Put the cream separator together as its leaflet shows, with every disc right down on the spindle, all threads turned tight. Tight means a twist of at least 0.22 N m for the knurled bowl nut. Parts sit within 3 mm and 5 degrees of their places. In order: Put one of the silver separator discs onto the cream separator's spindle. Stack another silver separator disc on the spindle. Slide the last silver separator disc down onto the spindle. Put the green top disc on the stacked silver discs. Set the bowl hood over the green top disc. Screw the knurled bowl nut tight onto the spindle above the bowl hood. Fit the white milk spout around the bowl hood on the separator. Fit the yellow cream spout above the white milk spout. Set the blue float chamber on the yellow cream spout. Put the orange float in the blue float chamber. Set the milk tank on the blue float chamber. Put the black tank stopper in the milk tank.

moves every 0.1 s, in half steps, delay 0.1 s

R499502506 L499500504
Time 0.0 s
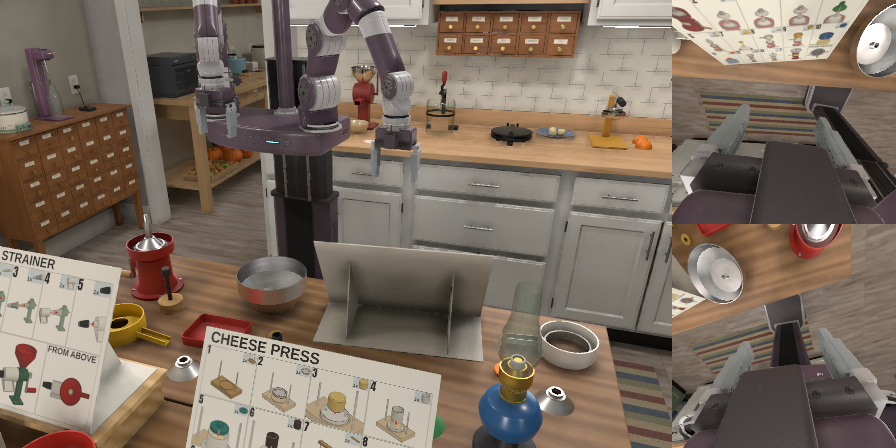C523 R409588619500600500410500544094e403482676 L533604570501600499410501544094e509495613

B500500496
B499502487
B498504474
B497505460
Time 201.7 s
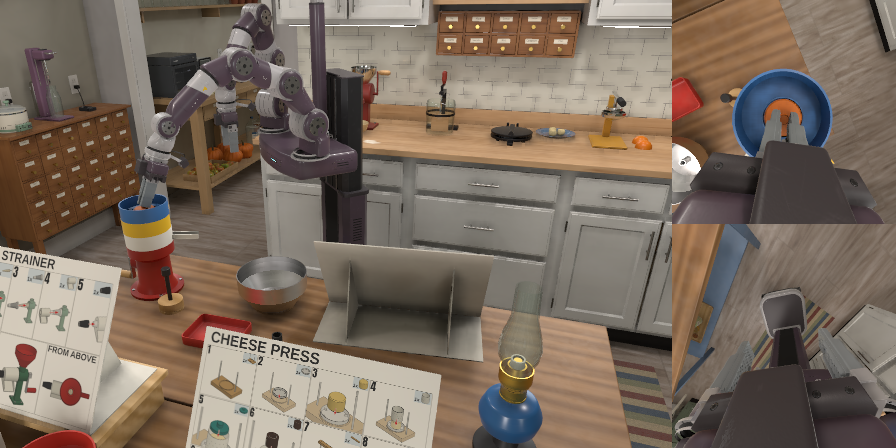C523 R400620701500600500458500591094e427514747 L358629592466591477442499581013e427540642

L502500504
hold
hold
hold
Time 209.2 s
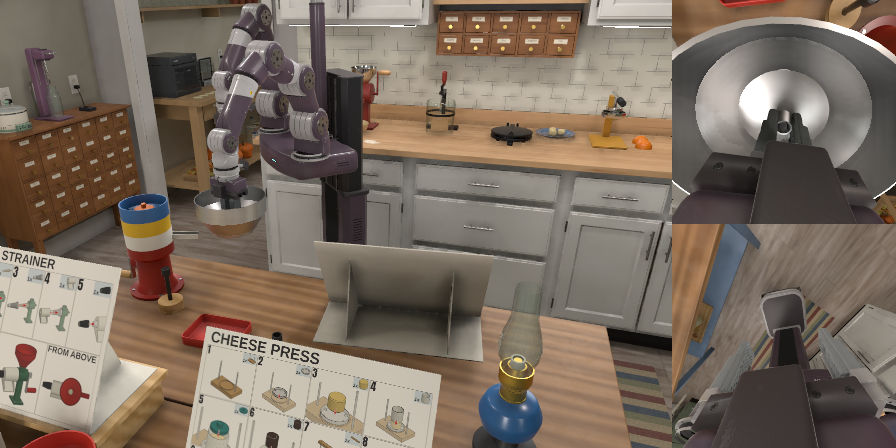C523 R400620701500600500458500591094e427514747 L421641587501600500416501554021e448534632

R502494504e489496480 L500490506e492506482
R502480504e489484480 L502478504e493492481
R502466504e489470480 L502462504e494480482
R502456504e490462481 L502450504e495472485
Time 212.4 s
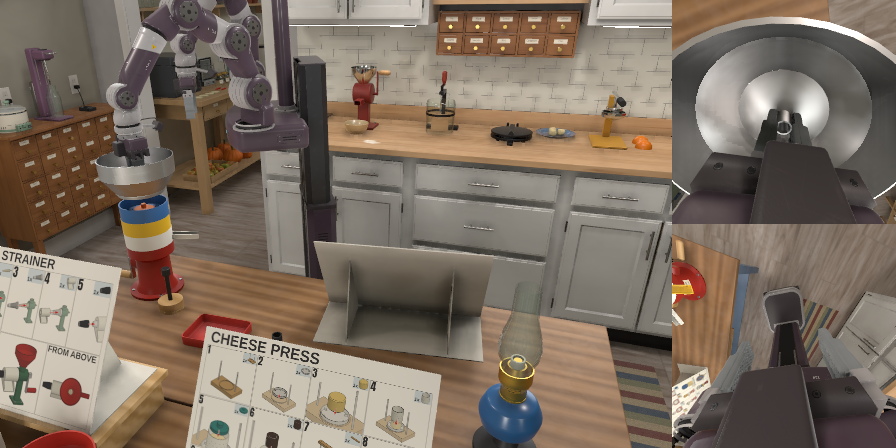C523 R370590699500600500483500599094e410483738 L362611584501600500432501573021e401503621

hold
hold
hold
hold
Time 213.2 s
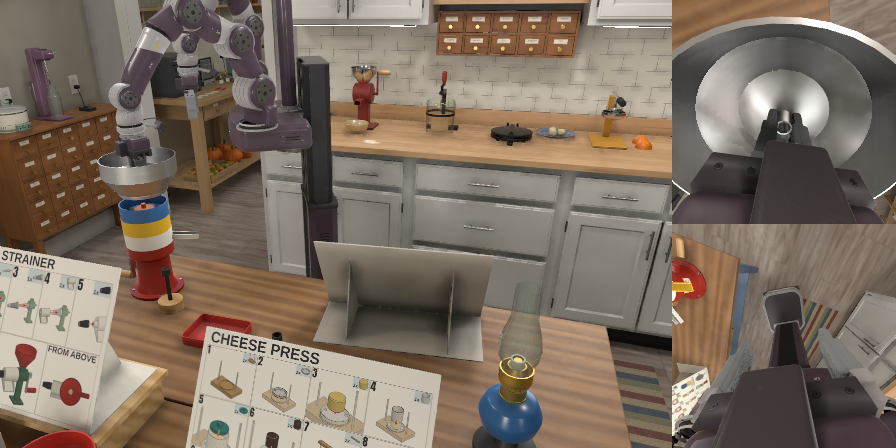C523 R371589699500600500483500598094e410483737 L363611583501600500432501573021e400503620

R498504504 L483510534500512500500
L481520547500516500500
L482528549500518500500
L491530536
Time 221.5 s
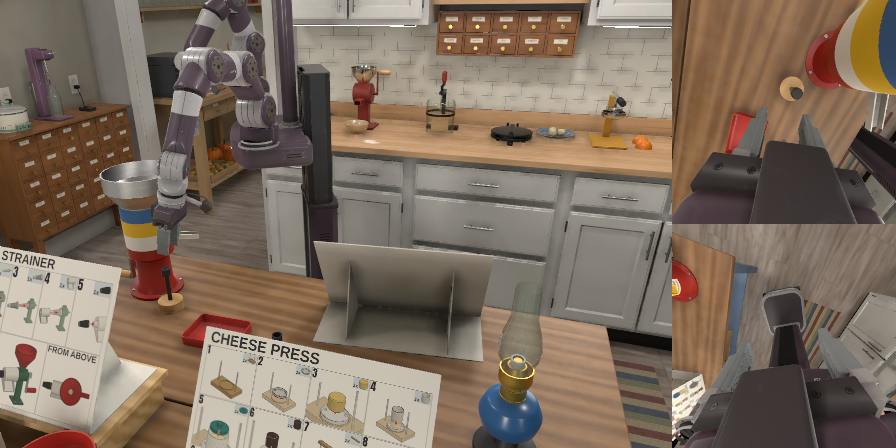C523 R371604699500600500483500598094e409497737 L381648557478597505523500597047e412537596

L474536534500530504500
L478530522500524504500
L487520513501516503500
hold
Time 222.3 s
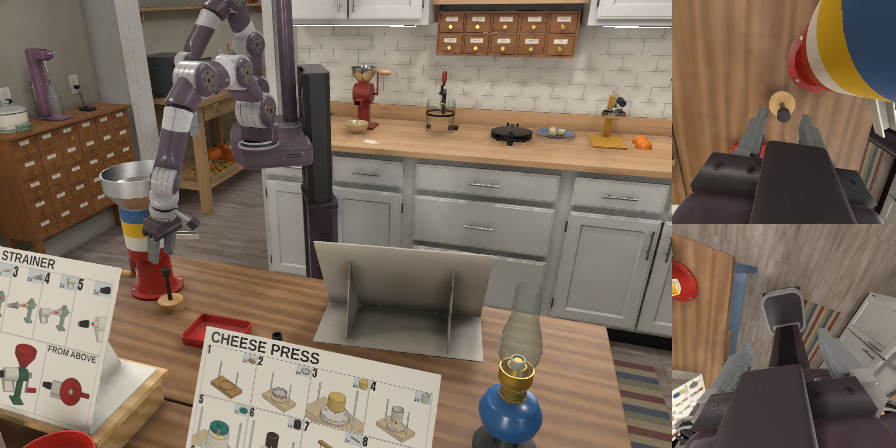C523 R371604699500600500483500598094e409497737 L375656563477597511544500590047e408542595

L504516506
L505534507
L505544507
L504546504
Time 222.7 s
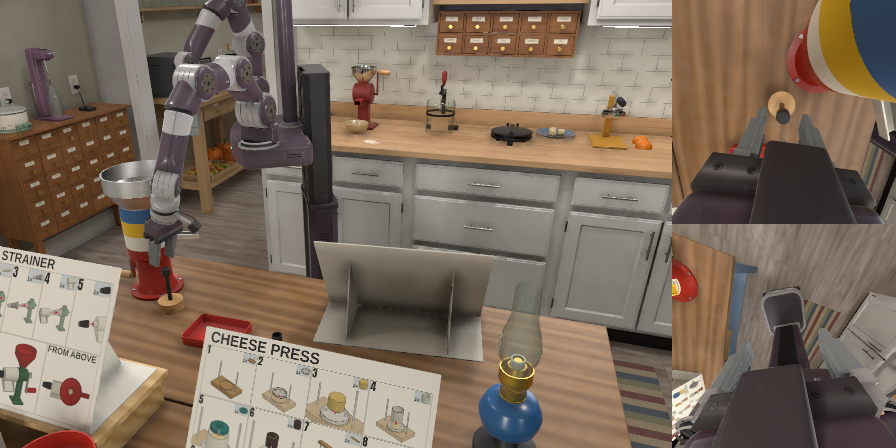C523 R371604699500600500483500598094e409497737 L376660563477597511544500590047e408545594

L503542504
L502534505
L502524505
L503514504
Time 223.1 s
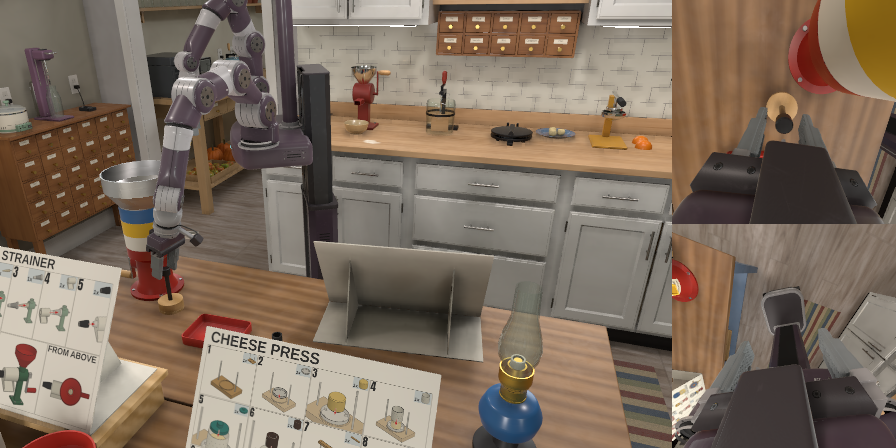C523 R371604699500600500483500598094e409497737 L376669563477597512544499590047e407553592

L504506504
hold
hold
L502500505499500502460
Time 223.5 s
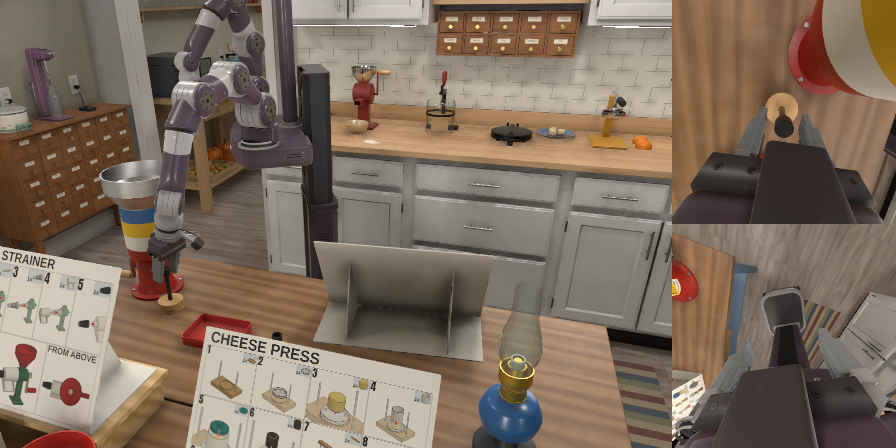C523 R371604699500600500483500598094e409497737 L376671563477597511544500590047e407554591

L500500504500500500460
L501498503500500500468
hold
hold
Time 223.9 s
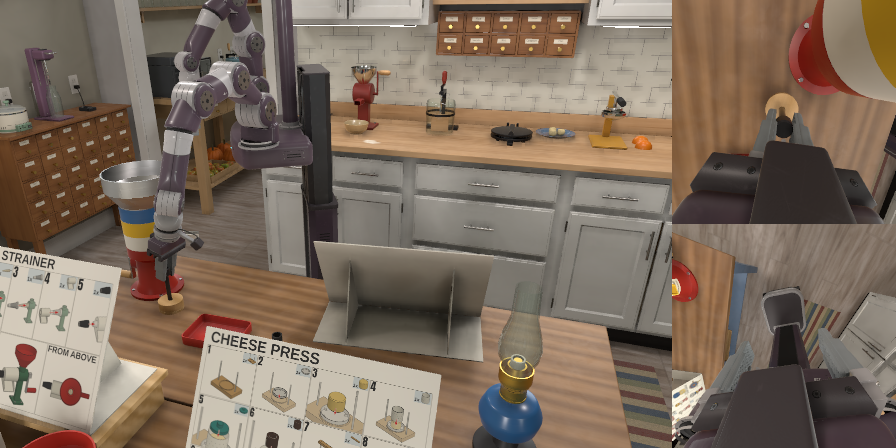C523 R371604699500600500483500598094e409497737 L376671563477597511544500590023e407554591

hold
L502482505
L503462504
L504442502
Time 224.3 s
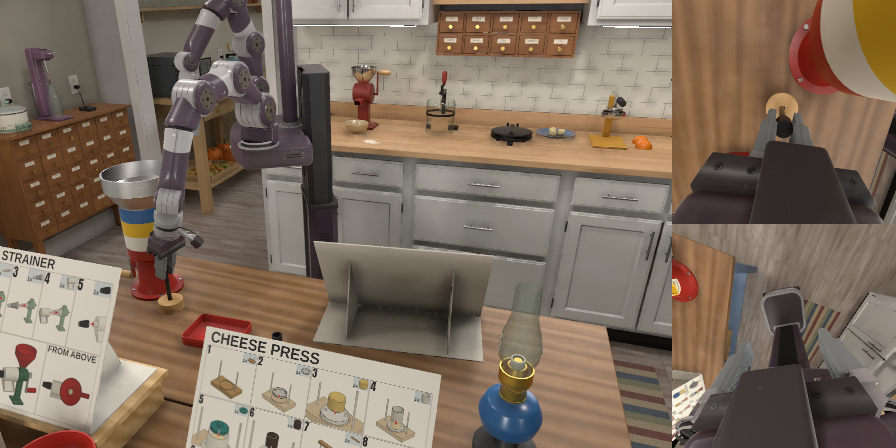C523 R371604699500600500483500598094e409497737 L376668563477597511544500590023e407553592

L504428496500498500500
L508420475500490500500
L514422453502480501500
L528426447503472499500
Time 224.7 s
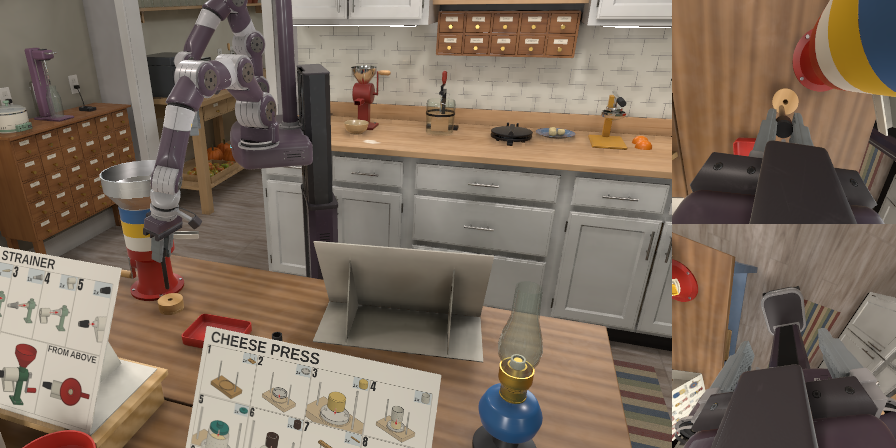C523 R371604699500600500483500598094e409497737 L377653559476597509539501592023e409542595

L545428455501468498500
L559428476500466500500
L566430497500466500500
L569432523500466500500
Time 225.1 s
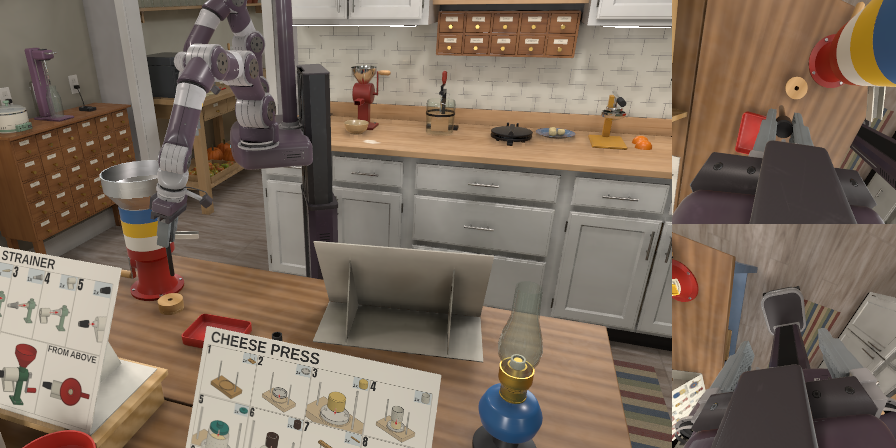C523 R371604698500600500483500598094e409497737 L387637550475597504515500599023e417532596

L566434542500468500500
L557436551501474498500
L546440552503482499500
L531450537503490499500
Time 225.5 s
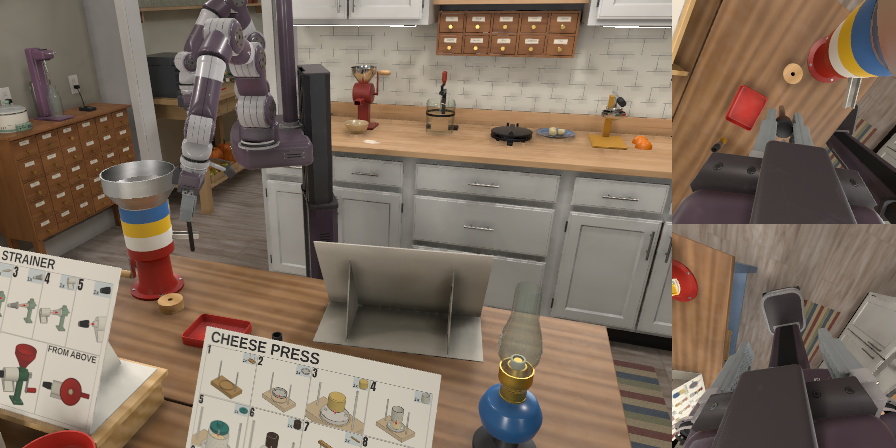C523 R371604699500600500483500598094e409497737 L399623558474597498494501600023e426518608

L516464521503494499500
L506482510
hold
hold
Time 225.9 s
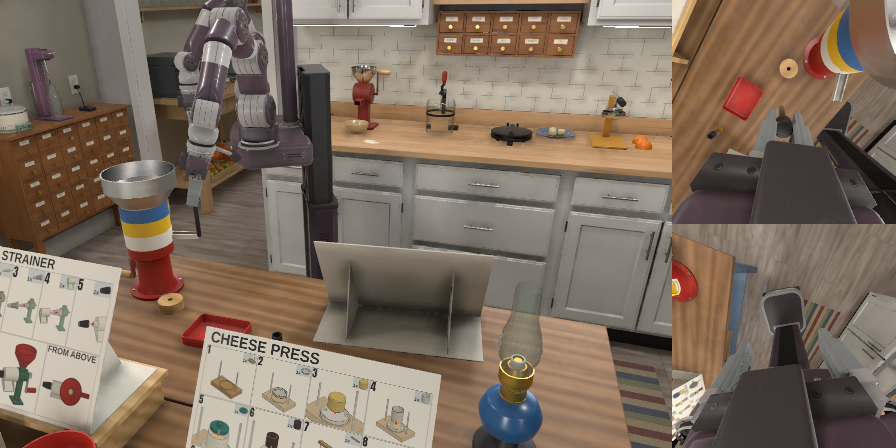C523 R371604699500600500483500598094e409497737 L402617562475597498490500599023e429512615

hold
hold
hold
L502500505
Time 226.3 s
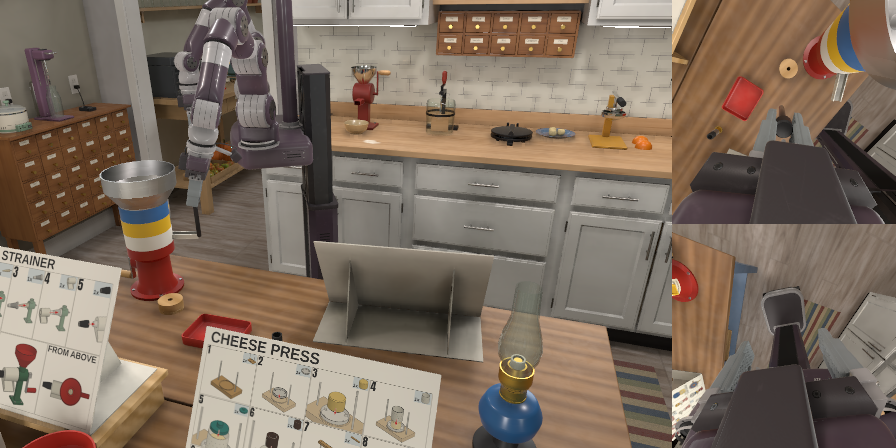C523 R371604699500600500483500598094e409497737 L402617562475597498490499599023e429512615

L502500505
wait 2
R502496505 L504494504
R502484505e481488479 L504482504e492494476
R503466504e479470479 L503464504e490476475
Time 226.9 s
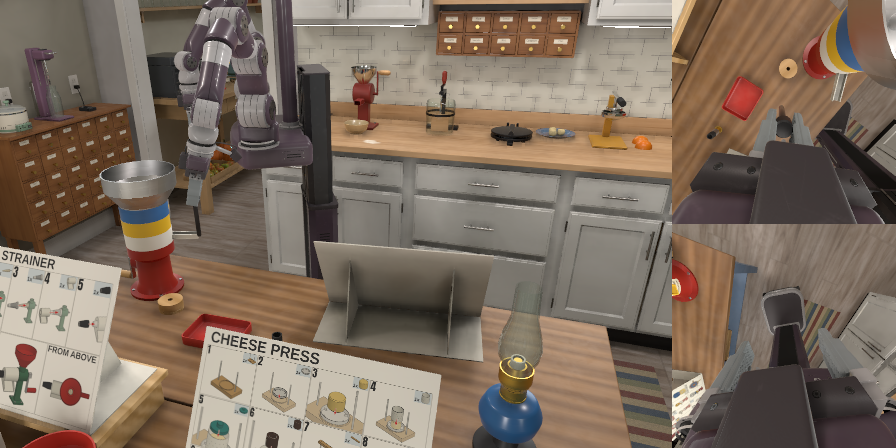C523 R371602699500600500483500598094e410496737 L402615562475597498490499599023e429511616

R503454504e481460479 L503452504e490468475
R503452504e485460481 L503450504e490468479
R500454504e483462480 L503452504e491470478
R502464505e478464476 L503464504e491474473
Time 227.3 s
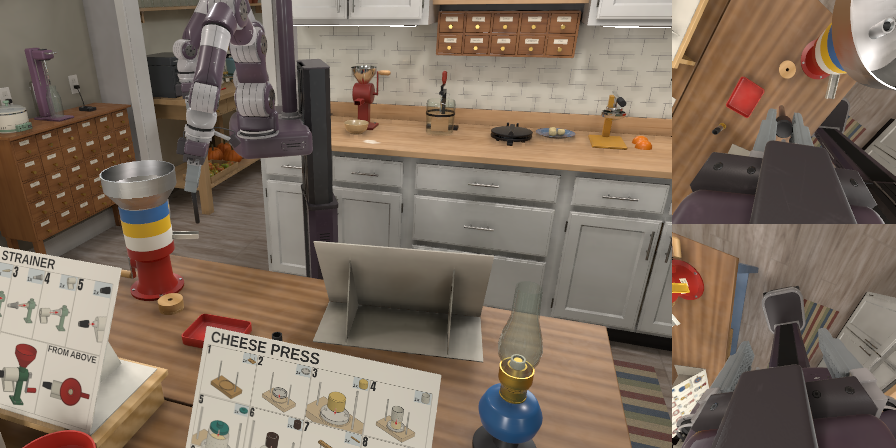C523 R371592699500600500483500598094e410486738 L402604562475597498490499599023e429500616

R503480504e476476472 L503480504e490488471
hold
hold
hold
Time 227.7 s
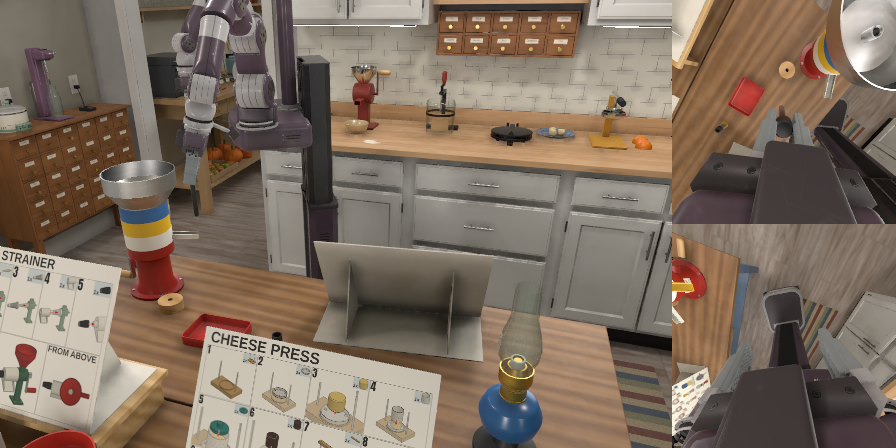C523 R371589699500600500483500598094e409482737 L402602562475597498490499599023e429497615

hold
L502496505
L495482506500498500500
L485464508500496500500
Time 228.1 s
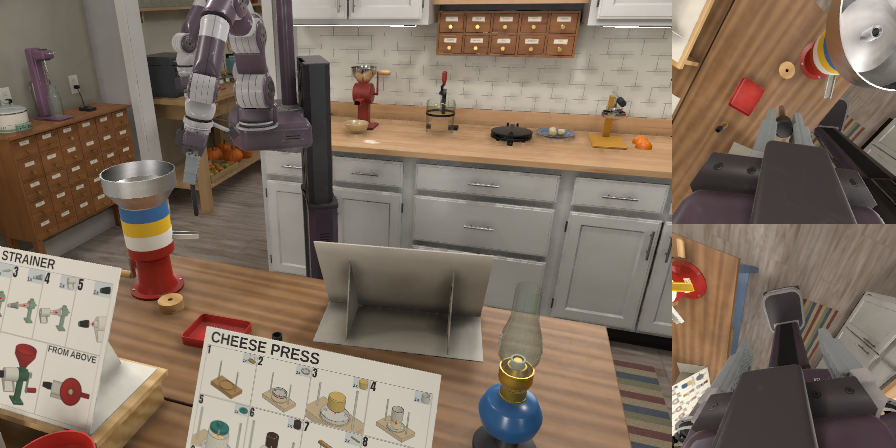C523 R371589699500600500483500598094e409482737 L402600562475597498489500599023e429496616

L470440512500492500500
L457420514500486500500
L447416521500482500500
L438416525500480500500
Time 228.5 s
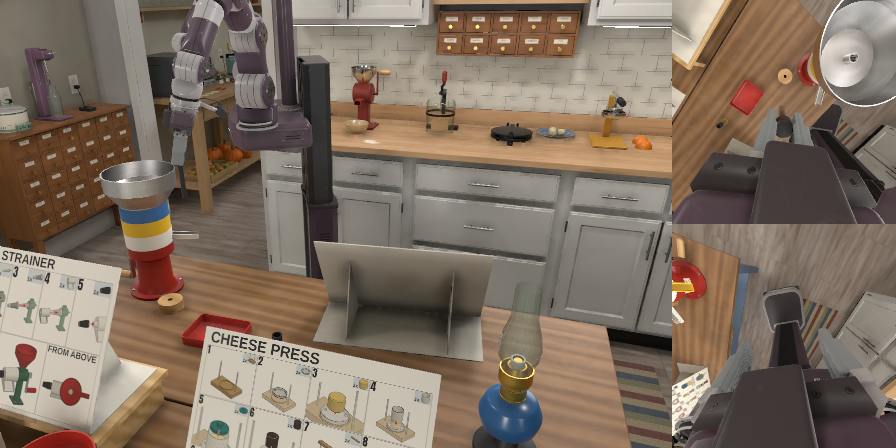C523 R371589699500600500483500598094e409482737 L394587564476597495481500598023e428492623

L430422532501478503500
L425432539501476503500
L422444549502474501500
L421458557502470501500
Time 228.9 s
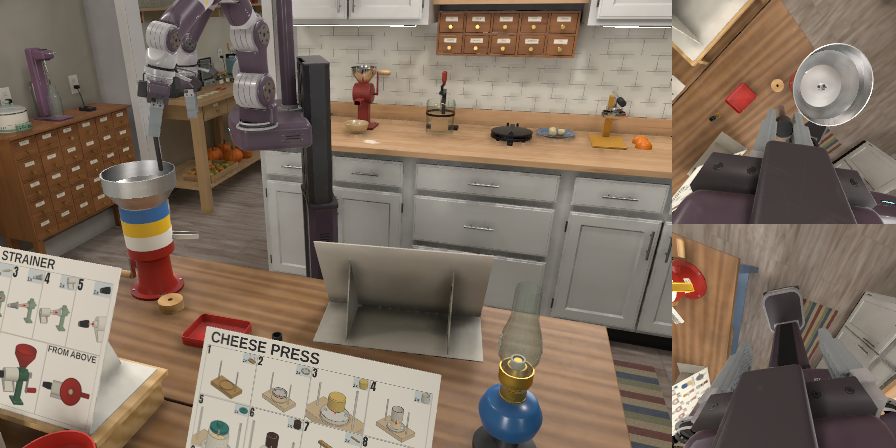C523 R371589699500600500483500598094e409482737 L376570572477597490462500593023e425486636

L422478568502468501500
L426498577501468503500
L439524577501470503500
L453548568502474501500
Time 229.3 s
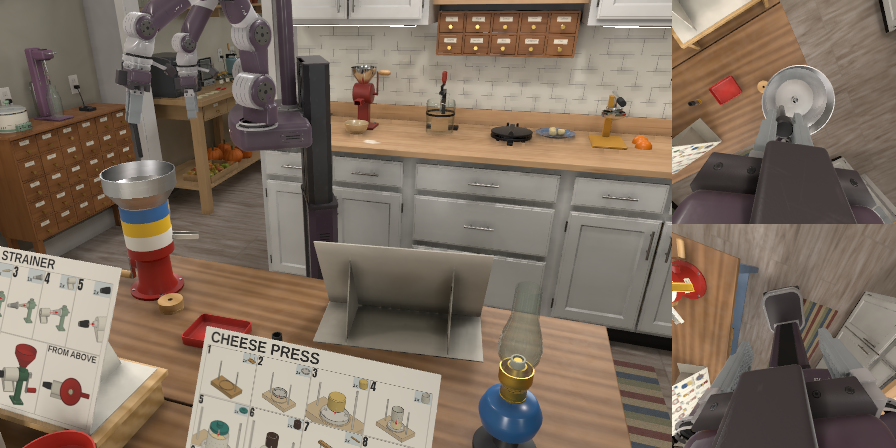C523 R371589699500600500483500598094e409482737 L362569585479597486443500582023e423485640

L473566545502484501500
L492578521
L501574507
L503564504
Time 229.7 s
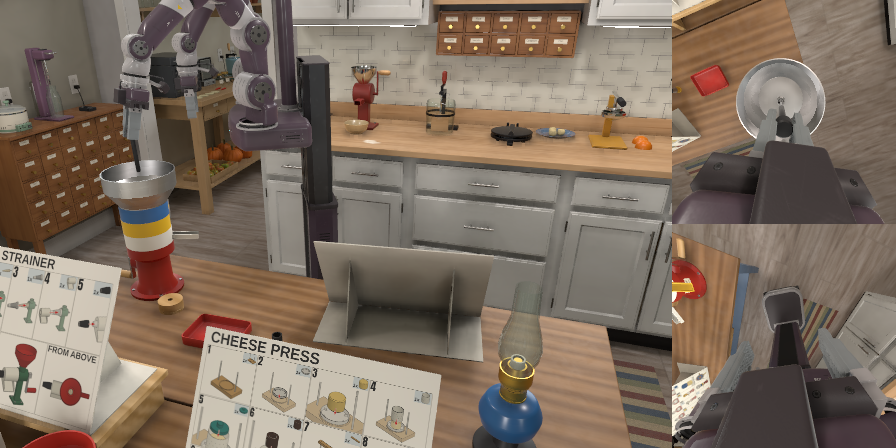C523 R371589699500600500483500598094e409482737 L357583592481597485436499577023e417488640

L504552506
L505536507
L504518506
hold
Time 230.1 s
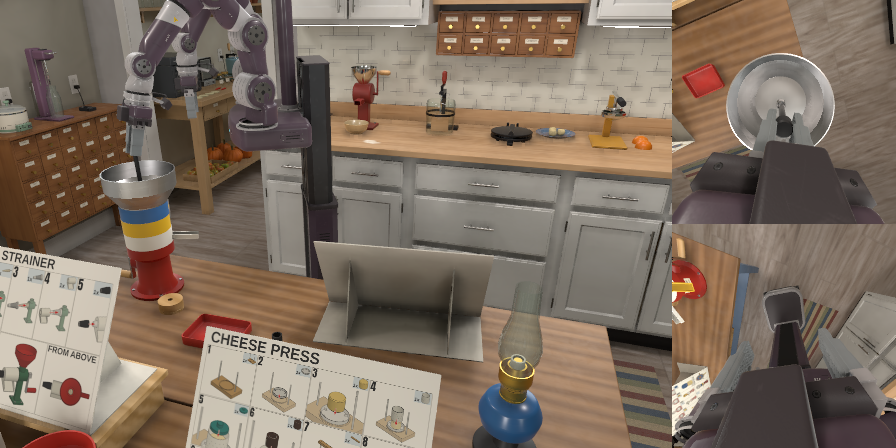C523 R371589699500600500483500598094e409482737 L357593592481597485436499577023e413491636

L503500504
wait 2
L501504503
L501508503
L501510503
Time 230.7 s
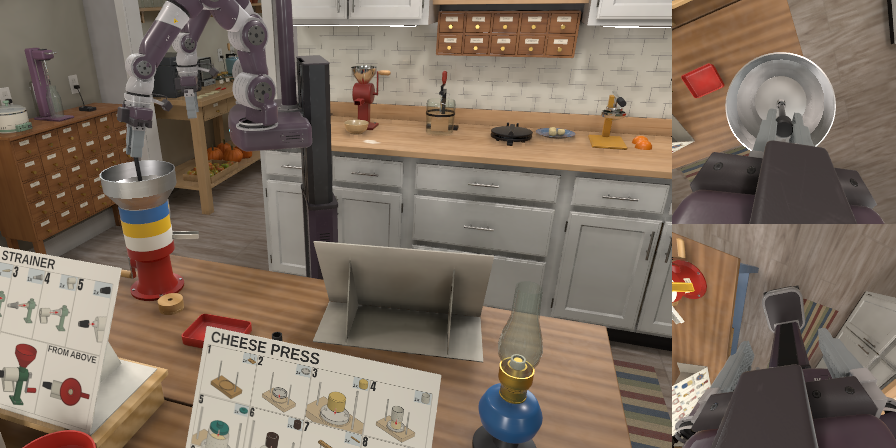C523 R371589699500600500483500598094e409482737 L357594592481597485436499577023e412491635

L503510504
L503512504498500499500
L503512504
L503510504
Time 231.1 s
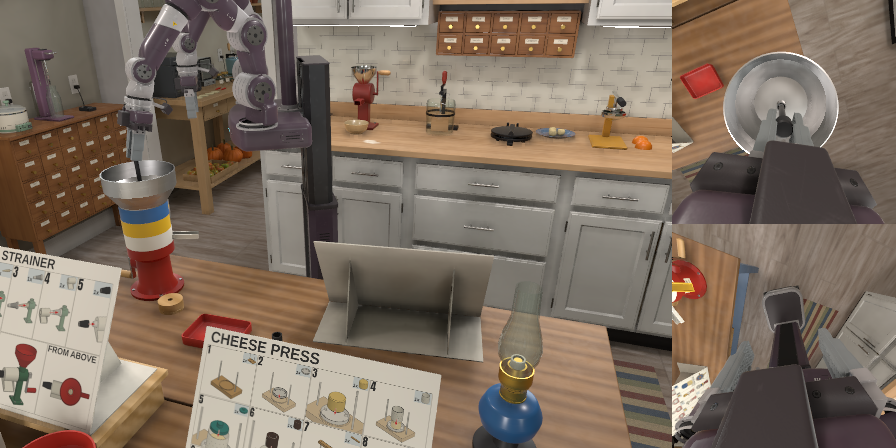C523 R371589699500600500483500598094e409482737 L357596592481597485436500577023e411492635

L504510504
L504512504
L503512504
L503510504
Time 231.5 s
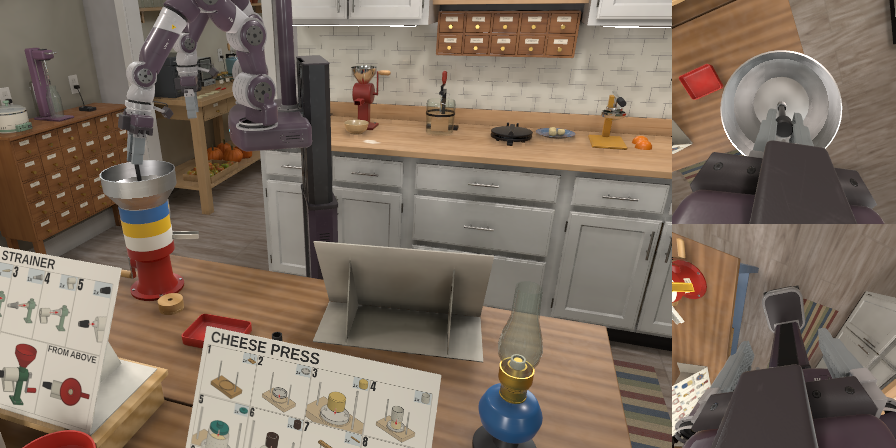C523 R371589699500600500483500598094e409482737 L357598592481597484436500577023e410493634

L502510505
L502510505
L503510504
L503510504
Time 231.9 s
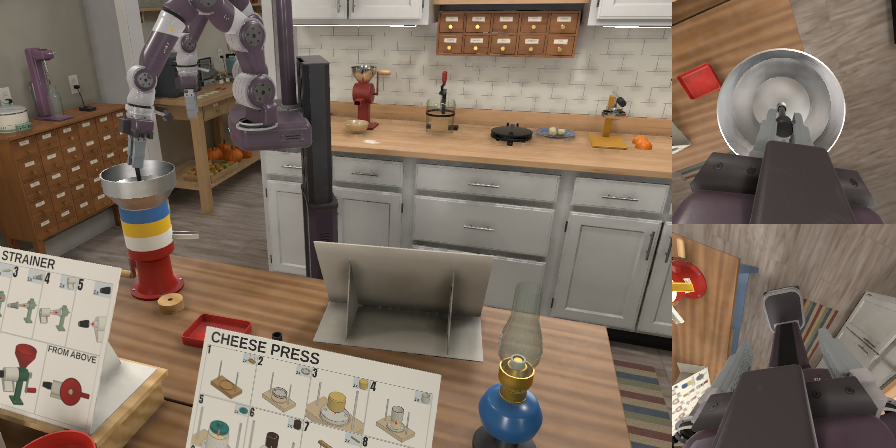C523 R371589699500600500483500598094e409482737 L357601592481597484436500577023e408494633

L504508504
R503502504 L503500504
L503500504
hold
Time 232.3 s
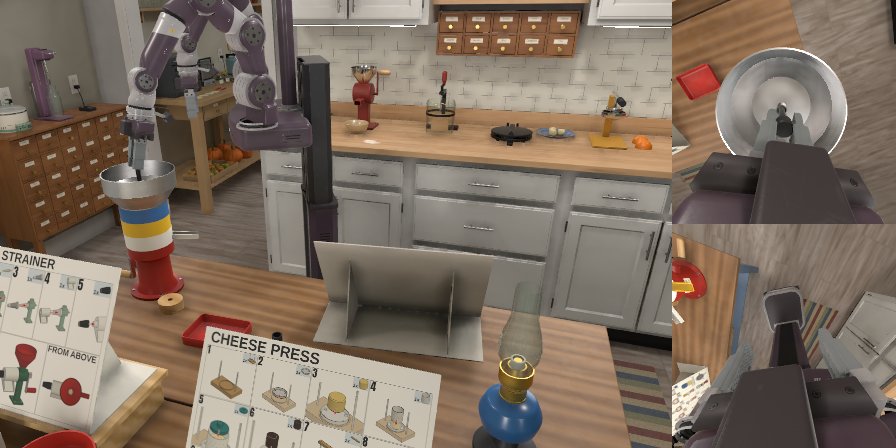C523 R371589699500600500483500598094e409482737 L357602592481597484436500577023e408495633

hold
hold
hold
L502500505500500500524
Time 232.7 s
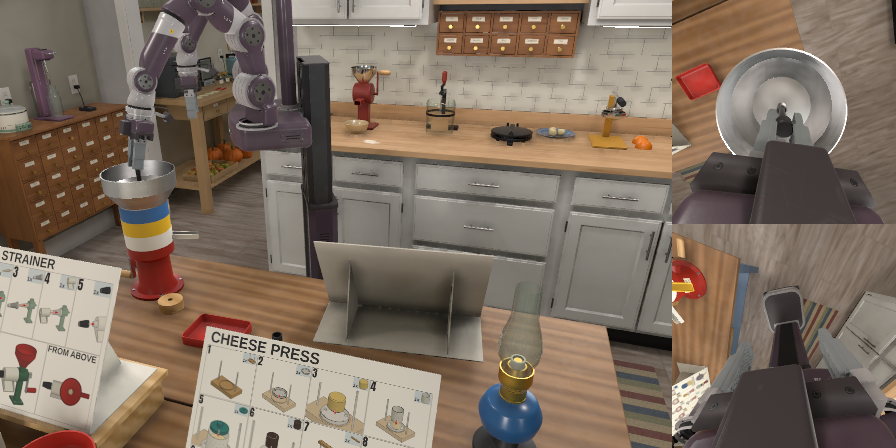C523 R371589699500600500483500598094e409482737 L357602592481597484436500577023e408494633

hold
hold
L503500504
L503494504
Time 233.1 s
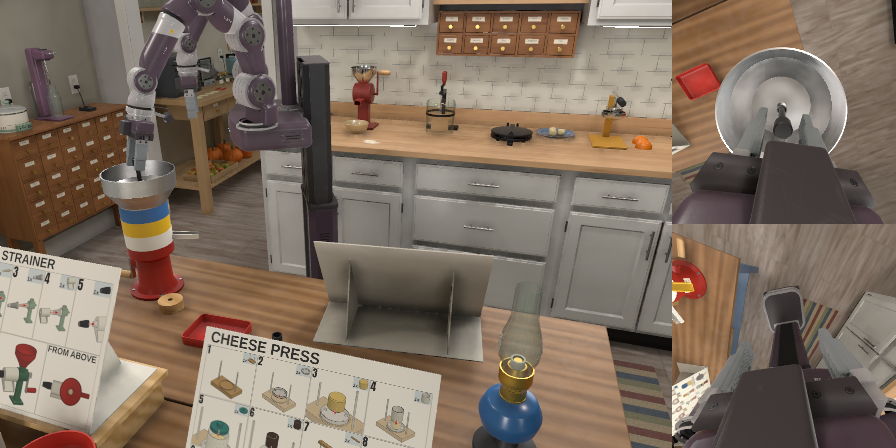C523 R371589699500600500483500598094e409482737 L357602592481597484436500577047e408495633

L503480504
L503462504
L505446503500498500500
L513438495500496500500
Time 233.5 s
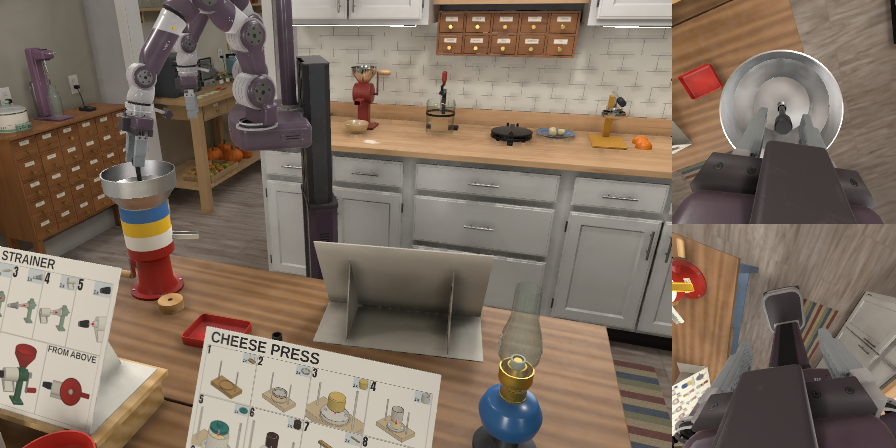C523 R371589699500600500483500598094e409482737 L357598592481597484436500577047e410493634

L533448478500488500500
L554466462500480500500
L574482450500474500500
L586494449498472499500
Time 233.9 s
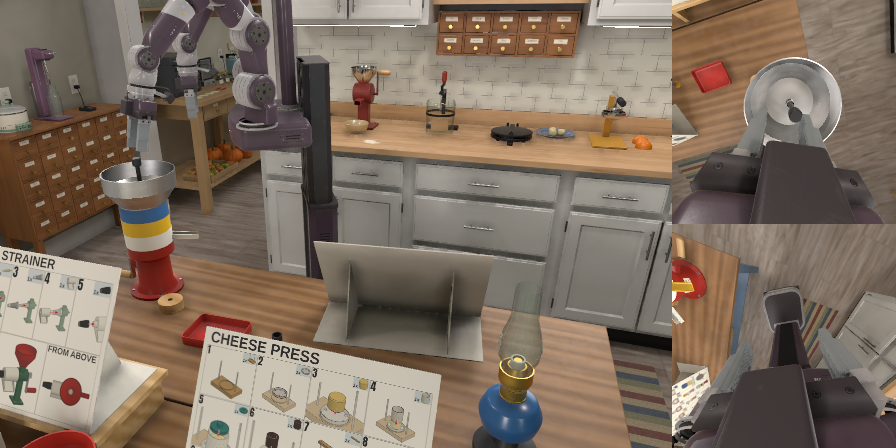C523 R371589699500600500483500598094e409482737 L363587587482597483429499571047e418489637

L591502451498470499500
L592506459499468497500
L590508467499470497500
L580506473498474499500
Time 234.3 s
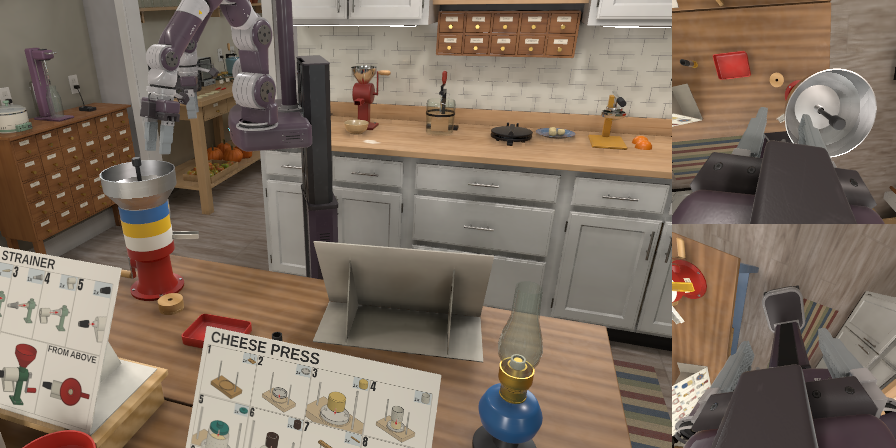C523 R371589699500600500483500598094e409482737 L382587575486597480416499554047e424488636

L562504484498482499500
L540502491499488497500
L521502497
hold
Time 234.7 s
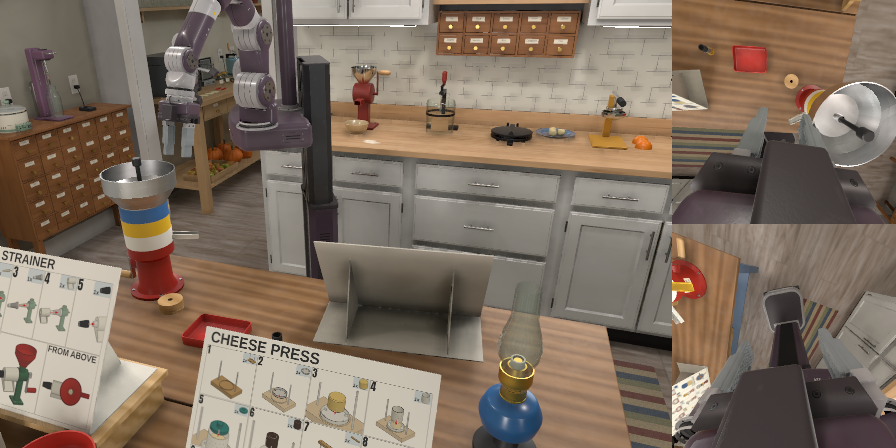C523 R371589699500600500483500598094e409482737 L395588570489597478409499541047e427488635

hold
hold
hold
hold
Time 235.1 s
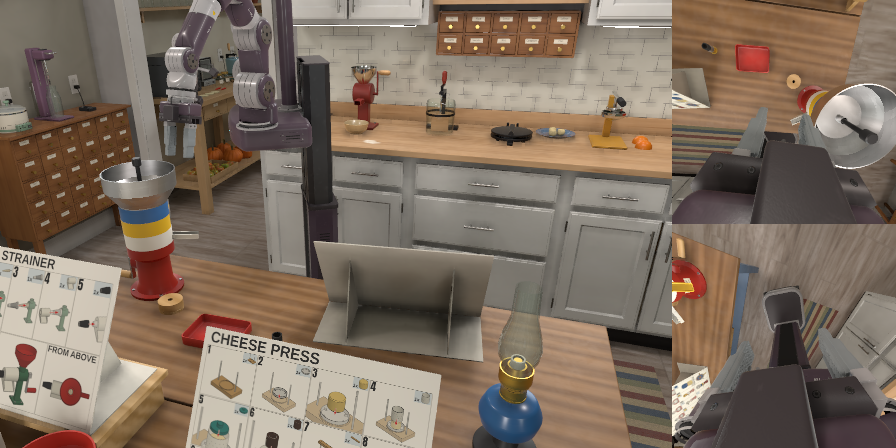C523 R371589699500600500483500598094e409482737 L395588570490597477409500541047e427488635

hold
hold
hold
hold
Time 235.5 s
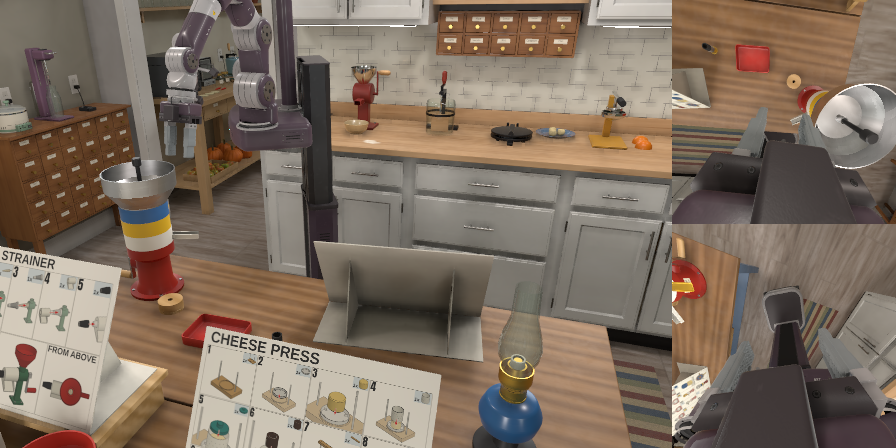C523 R371589699500600500483500598094e409482737 L395588570490597477409500541047e427488635

hold
hold
hold
hold
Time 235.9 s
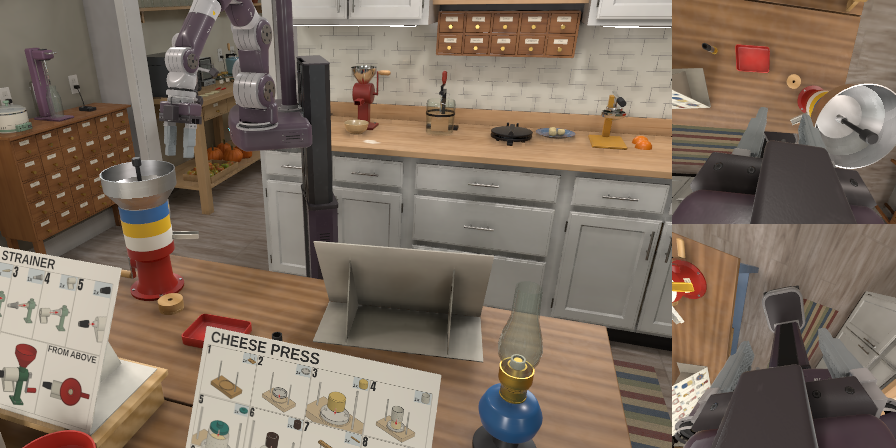C523 R371589699500600500483500598094e409482737 L395588570490597477409500541047e427488635

done
